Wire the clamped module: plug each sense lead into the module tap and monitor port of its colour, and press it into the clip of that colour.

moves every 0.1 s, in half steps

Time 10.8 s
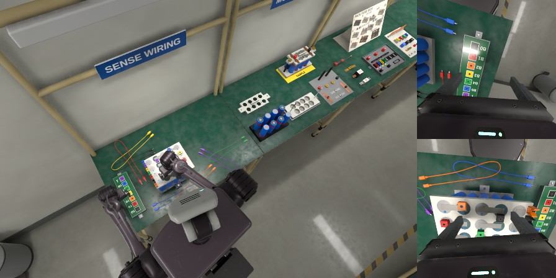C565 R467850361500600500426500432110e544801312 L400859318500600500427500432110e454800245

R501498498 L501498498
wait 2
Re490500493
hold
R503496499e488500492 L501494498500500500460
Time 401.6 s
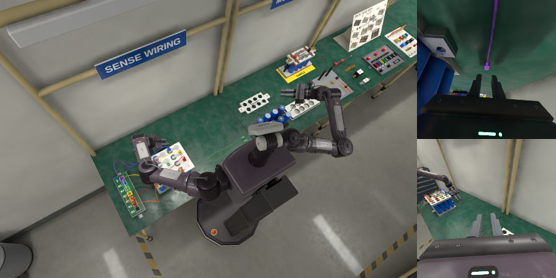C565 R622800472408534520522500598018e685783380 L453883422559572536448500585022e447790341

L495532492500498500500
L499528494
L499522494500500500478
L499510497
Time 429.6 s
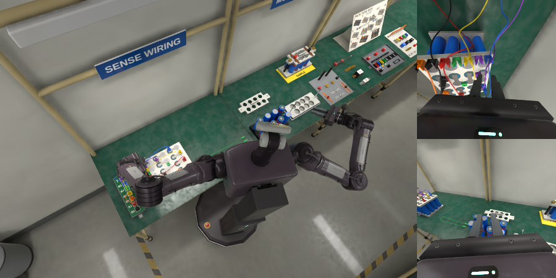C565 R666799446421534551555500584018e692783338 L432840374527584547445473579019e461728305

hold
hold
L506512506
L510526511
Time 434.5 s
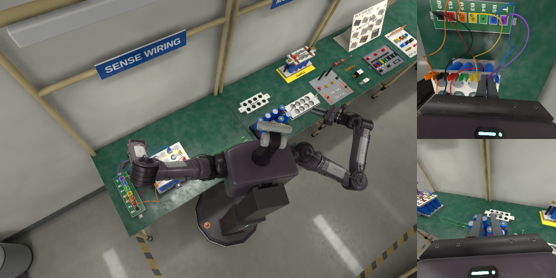C565 R666800446421534551554500584018e692783338 L428849369502600502447500585002e453726321

hold
hold
L488506492
L490506493
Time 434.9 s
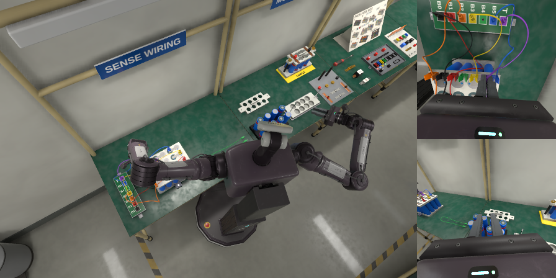C565 R666800446421534551555500584018e692783338 L428849369501600502447499585002e453726322

L492504495
L494502494
L494502494
L494502494
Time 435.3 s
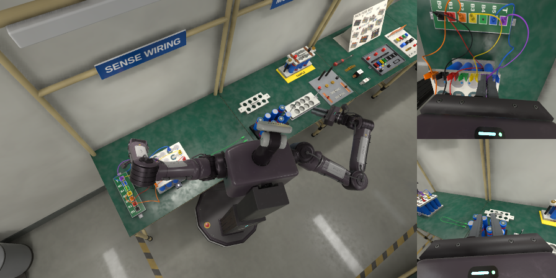C565 R666800446421534551555500584018e692783338 L428849369501600502447499585002e454726321

L496500495
hold
R498498496 L497500498
L495500497500500500528
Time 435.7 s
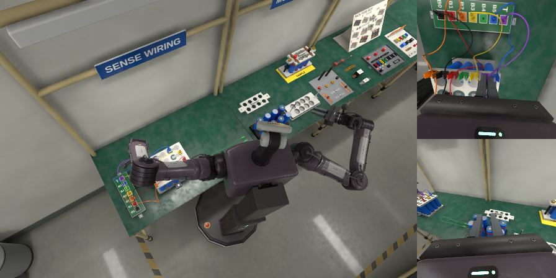C565 R666800446421534551555500584018e692783338 L429849370501600502447499585002e454725321

hold
hold
hold
hold
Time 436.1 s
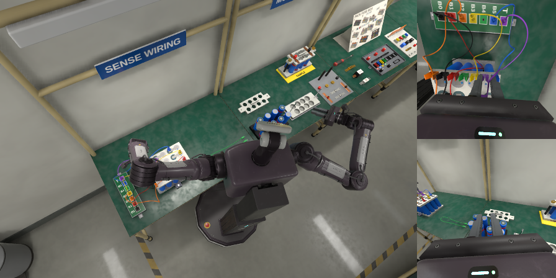C565 R666800446421534551555500584018e692783338 L428849369501600501447499585018e454725321

hold
hold
hold
L501496498
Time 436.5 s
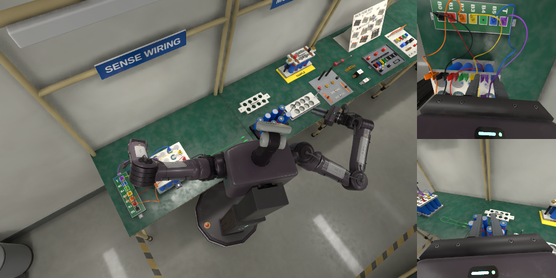C565 R666800446421534551555500584018e692783338 L428849369501600502447499585030e454725321

L501482498
L501466498
L501456498
L499456497
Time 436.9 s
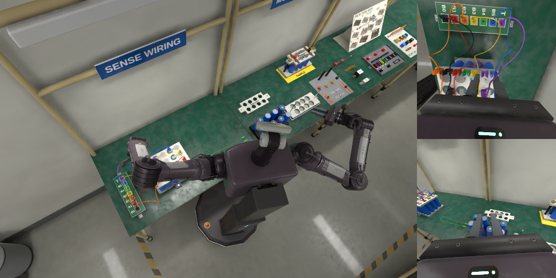C565 R666799446421534551555500584018e692783338 L428841369501600502447499585030e457722320

L499462497
L499472497
L499486497
hold
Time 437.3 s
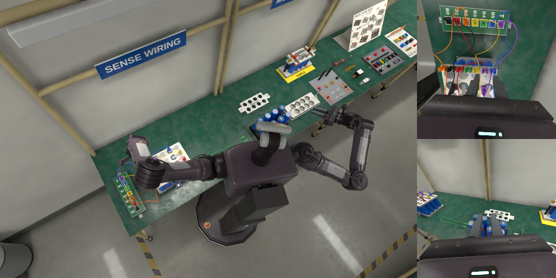C565 R666800446421534551555500584018e692783338 L428836369501600502447499585030e460719318

hold
hold
hold
hold
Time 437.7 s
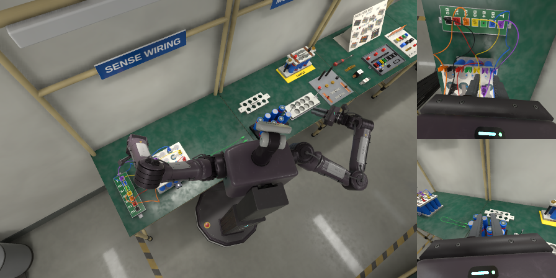C565 R666800446421534551555500584018e692783338 L428836369501600502447499585030e460719319

hold
L501474498500496500488
L501452498500488500500e519486481
L501462498500474500500e507504474
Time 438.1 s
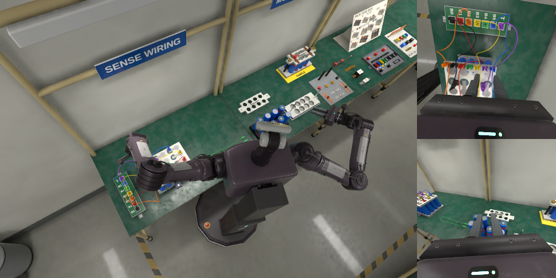C565 R666799446421534551555500584018e692782338 L428830369501600502441499581027e463717317

L501486498500458500500e494516480
L501502498498446499500
L501508498498438499500
L503510499498434499500
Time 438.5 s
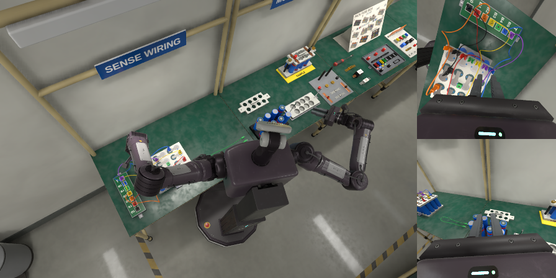C565 R666800446421534551555500584018e692782338 L428831369501600501413500549018e461721313

L504508498498434499500
L504508498499434502500
L502508497499434502500
L502508497500434500500
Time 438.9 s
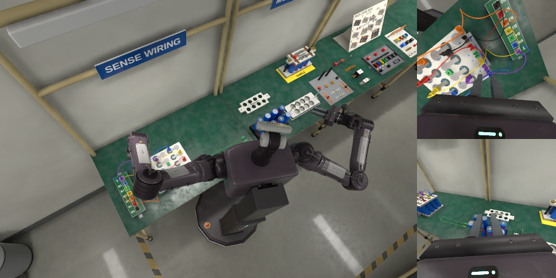C565 R666800446421534551555500584018e692782338 L429833369500600500400500501018e459725311

L501508498500434500500
L503508499498440499500
L503506499500446500500
L501504498500456500500
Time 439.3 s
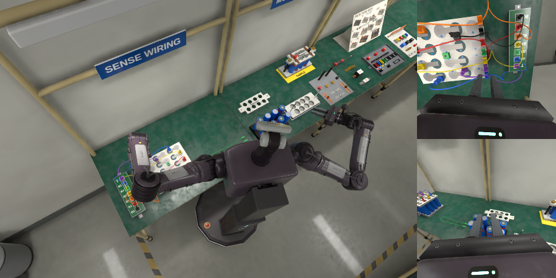C565 R666800446421534551555500584018e692782338 L429834369500600500409500459018e457728310

L502506497500466500500
L502512497500476500500
L501518498500486500500
L501514498500494500500
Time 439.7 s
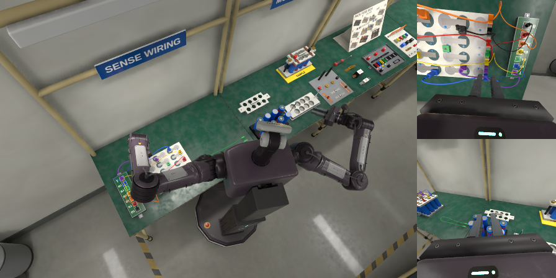C565 R666800446421534551555500584018e692782338 L430837369500600500417500445018e455731310

hold
hold
hold
L502472501501504498496
L505448503505512496500
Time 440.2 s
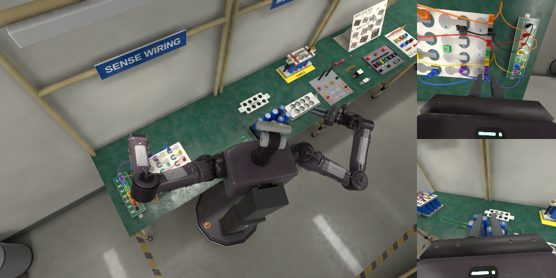C565 R666800446421534551555500584018e692782338 L430835369500600500416500446018e456730309

L515456507510526492500
L523478512513542487500
L527490517517554485500
L529494521519560481500
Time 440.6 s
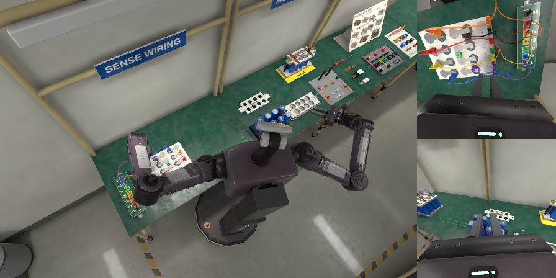C565 R666800446421534551555500584018e692782338 L434829372508599506406510467014e459728306

L534494522520562480500
L534494522524564482500
L534494522527562484500
L535492520530560486500
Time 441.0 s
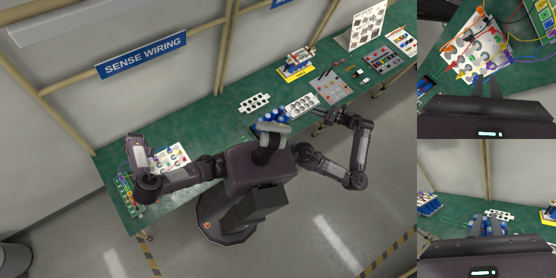C565 R666800446421534551555500584018e692782338 L442828378529594515406525522014e458728307

L535490520535560490500e502498501
L532490521538558489500e501498503
L532490521538556489500
L532490521540556490500
